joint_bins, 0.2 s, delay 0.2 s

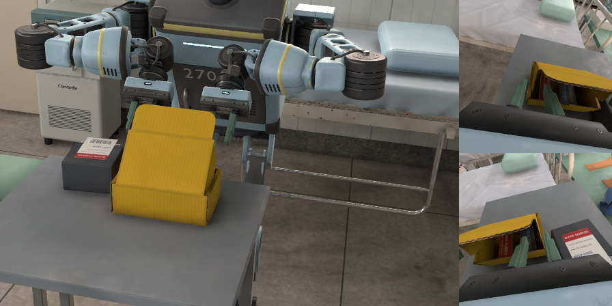R joints 120 33 -89 136 37 -100 97, 498 -102 151, 80 0 -60, 1 -100 1, 30. L joints 126 30 -94 134 40 -99 100, 499 86 152, 80 0 -60, -1 -100 -2, 33. Torso joints 346. Base. Camera 1806 350 762, -89 -16 -44, -20 98 5

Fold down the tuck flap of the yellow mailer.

135 156 142 119 166 147 86 162 127 155 148 102 180 156 87 19 128 128 128 128
